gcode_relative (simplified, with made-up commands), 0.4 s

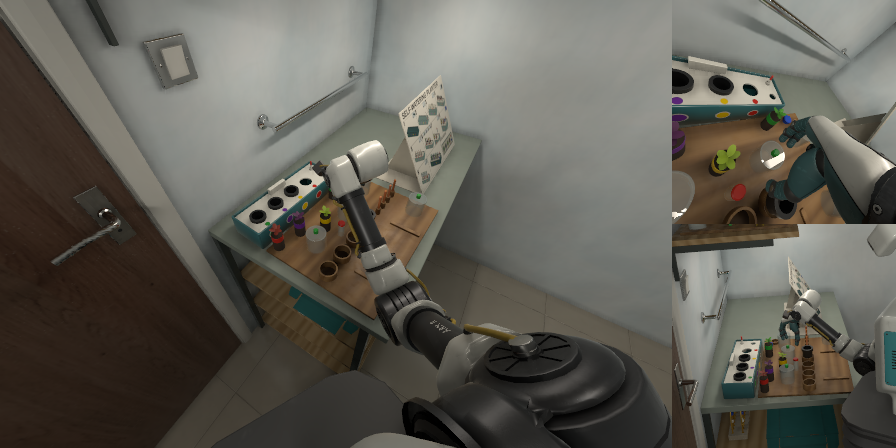R 570 -350 120, 3 -1 -100, 93 -36 3, 60, tips 16 9 124, 24 84 126, 6 84 126, -10 40 66, -22 39 59. Base. Head -28 45. Camera 89 -42 623, 59 -33 -74, -47 -88 2

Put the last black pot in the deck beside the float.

G91 G1 X-41.8 Y-33.0 Z0.3 A0.2 B-0.4 C4.7 S59.5
